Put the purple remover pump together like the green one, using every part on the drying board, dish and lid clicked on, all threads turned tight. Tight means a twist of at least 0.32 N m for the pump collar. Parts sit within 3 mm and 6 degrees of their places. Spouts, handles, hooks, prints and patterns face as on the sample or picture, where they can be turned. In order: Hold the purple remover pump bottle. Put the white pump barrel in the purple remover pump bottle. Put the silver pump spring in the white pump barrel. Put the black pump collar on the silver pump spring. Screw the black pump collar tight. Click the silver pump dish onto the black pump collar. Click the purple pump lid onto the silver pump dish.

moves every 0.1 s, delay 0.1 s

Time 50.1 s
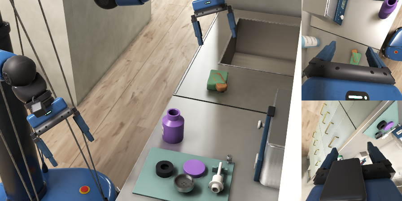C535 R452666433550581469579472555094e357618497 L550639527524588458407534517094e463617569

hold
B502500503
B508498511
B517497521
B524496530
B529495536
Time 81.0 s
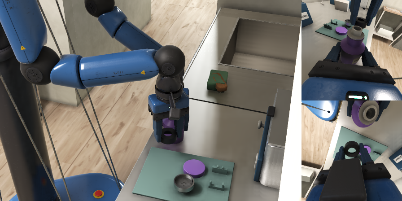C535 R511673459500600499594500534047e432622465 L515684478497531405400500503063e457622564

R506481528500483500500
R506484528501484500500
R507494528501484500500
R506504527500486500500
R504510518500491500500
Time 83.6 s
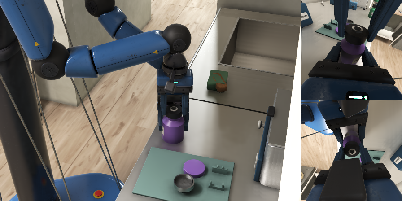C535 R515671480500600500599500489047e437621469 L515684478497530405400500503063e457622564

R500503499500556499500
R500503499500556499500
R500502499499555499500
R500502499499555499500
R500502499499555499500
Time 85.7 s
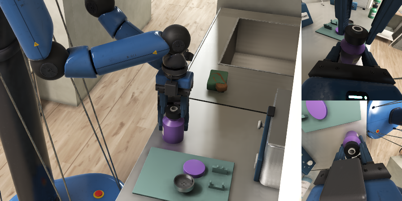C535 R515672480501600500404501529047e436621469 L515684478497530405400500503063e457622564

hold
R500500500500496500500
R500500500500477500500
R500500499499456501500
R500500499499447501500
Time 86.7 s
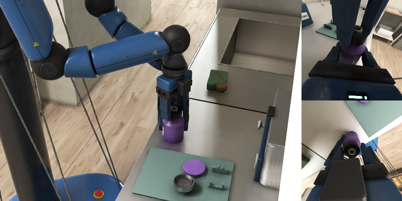C535 R515672480501600499438500422056e436621469 L515684478497530405400500503063e457622564

R500500500500446501500
R500500500500446500500
R501500500500445500500
R501500500500445501500
R500500500500446501500
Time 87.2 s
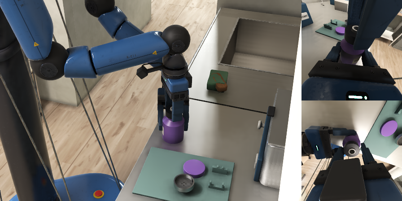C535 R515672480501600499536499407056e436622469 L515684478497531405400500503063e457622564

R500500500500446500500
R500500500500445500500
R500500499500445500500
R500500499500446500500
R500500500500446500500
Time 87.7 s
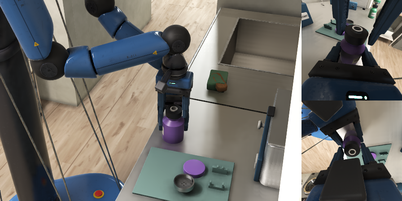C535 R515672480501600499599499485056e436622469 L515684478497531405400500503063e457622564

R500500500499445501500
R501500500499449501500
R501500500500469500500
hold
R500500500500499500500
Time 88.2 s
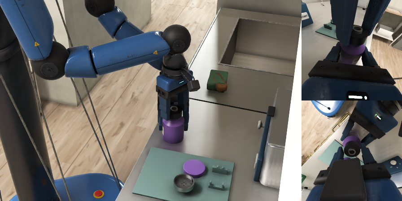C535 R515672480500600499574500568056e436621469 L515684478497530405400500503063e457622564

R500500500500500500489
hold
hold
hold
hold
hold
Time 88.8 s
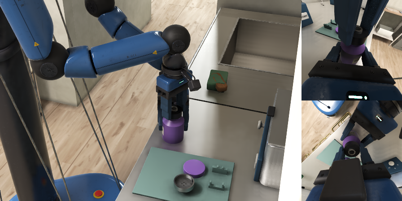C535 R515672480501600499573500569047e436621469 L515684478497531405400500503063e457622564

R500500499500504500500
R500500499500523500497
R500500499500544500500
R500500499500553500500
R500500499500554500500
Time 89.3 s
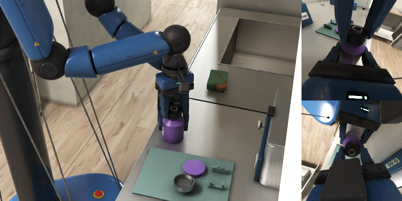C535 R515672480500600499596500530047e436621469 L515684478497531405400500503063e457622564

R500500499500554499500
R500500499500555499500
R500500499500555499500
R501500499500555499500 L500502500
R501500499500554499500
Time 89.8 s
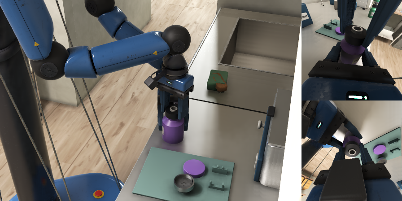C535 R515672480500600500574500432047e436621469 L515684478497531405400501503063e457622564

R501500499499554499500
R501500499499555499500
R500500499499555499500
R500500499499555499500
R500500499499554499500
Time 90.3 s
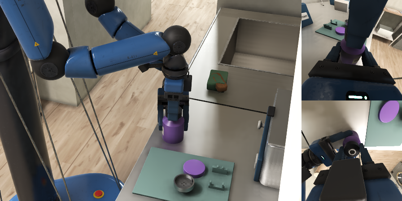C535 R515672480500600500478500402047e436621469 L515684478497530405400500503063e457622564

R500500499499554499500
R500500499499555500500
R500500499499555500500
R500500499499555500500
R500500499499554500500
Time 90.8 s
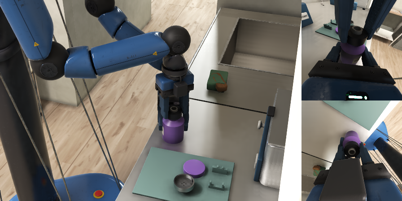C535 R515672480501600500405501470047e436622469 L515684478497531405400500503063e457622564

R500500499499551500500
R500500499499532500500
hold
hold
hold
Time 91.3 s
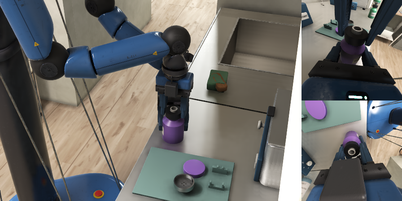C535 R515672480500600499404501529047e436621469 L515684478497530405400500503063e457622564

R500500499500500500509
hold
hold
hold
hold
hold
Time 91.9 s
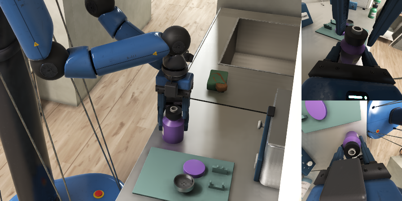C535 R515672480501600500404501529056e436622469 L515684478497531405400500503063e457622564

R500499500500487500500
R500499501500465500500
R500500501500450501500
R500501500499446501500
R501500499500446500500
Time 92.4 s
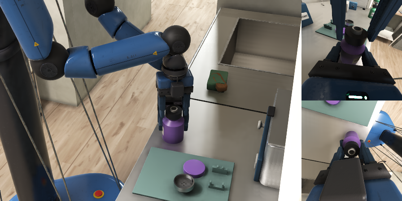C535 R515672480500600499404500474056e436621469 L515684478497531405400500503063e457622564

R500500500500445500500
R500500500500445500500
R500500500500445501500
R500500500500446501500
R501500500500446501500
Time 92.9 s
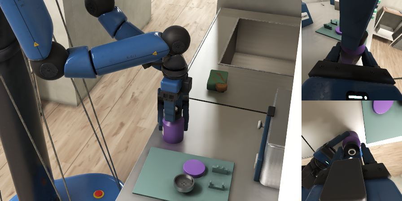C535 R515672480500600499475499403056e436622469 L515684478497531405400500503063e457622564

R501500500500445500500
R500500500500445500500
R500500500500446500500
R500500500500446500500
R500500499499446501500
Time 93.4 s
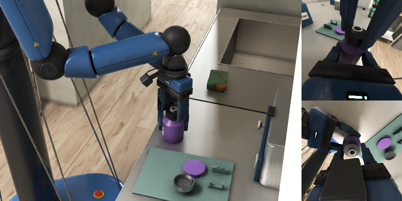C535 R515672480501600500571499430056e436622469 L515684478497531405400500503063e457622564

R500500499499445501500
R500500500500445500500
R500500500500446500500
R500500500500446501500
R500500500500445501500
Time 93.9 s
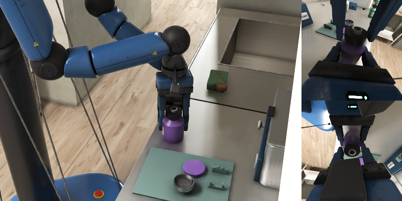C535 R515672480500600499597500526056e436622469 L515684478497530405400500503063e457622564

R501500500500458500500
R501500500500481500500
R500500500500495500500
hold
R500500500500500500489
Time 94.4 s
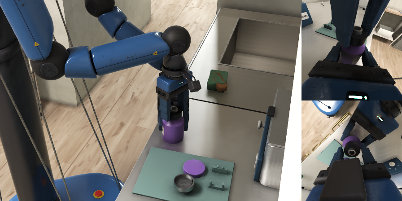C535 R515673480500600499573500569056e436621469 L515684478497531405400500503063e457622564

hold
hold
hold
hold
R500500499500501500497
R500500499500513500500
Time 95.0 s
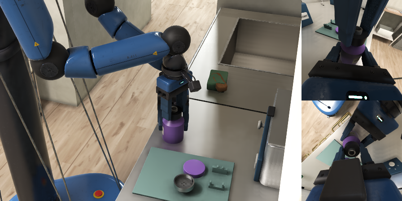C535 R515673480500600499573500569047e436621469 L515684478497531405400500503063e457622564

R500500499500535500500
R500500499500549499500
R500500499500554499500
R500500499500555500500
R501500499500555500500
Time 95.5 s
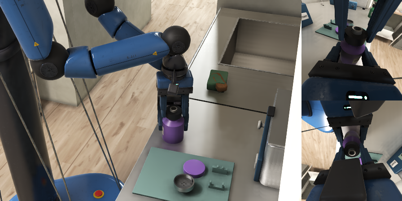C535 R515673480500600499600500499047e436622469 L515684478497531405400500503063e457622564

R500500499500554499500
R500500499499554499500
R500500499499555499500
R501500499500555499500
R501500499500554499500
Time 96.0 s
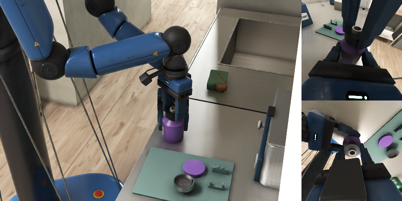C535 R515673480500600500549500413047e436621469 L515684478497530405400501503063e457622564

R500500499499554499500
R500500499499555499500
R500500499499555499500
R500500499499555499500
R500500499499555500500
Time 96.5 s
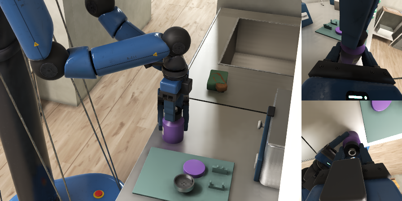C535 R515673480500600500449501414047e436622469 L515684478497530405400500503063e457622564

R500500499499554500500
R500500499499554500500
R500500499499555500500
R500500499499555500500
R500500499499547500500
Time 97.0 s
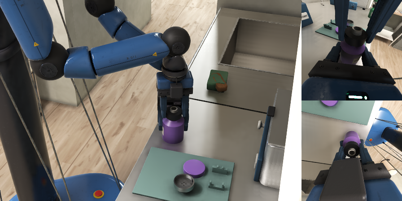C535 R515673480501600500400501501047e436622469 L515684478497531405400500503063e457622564

R500500500500533500500
R500500500500519500500
R500500499499508500506
hold
hold
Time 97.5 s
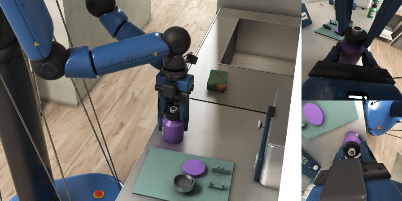C535 R515673480500600499409501542047e436621469 L515684478496531405400500504063e458622564

hold
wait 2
R500500500500505500500
R500500500500507500500
R500500500500506500500
hold
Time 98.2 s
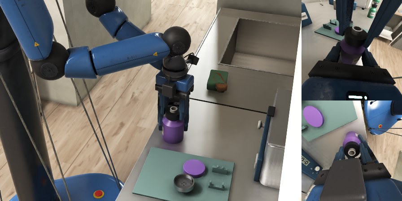C535 R515673480500600499412500547047e436621469 L515684478496531405400500504063e458622564

hold
R501500500500505499504
R501500500500507499500
R501500500500505500500
R500500500500503500500
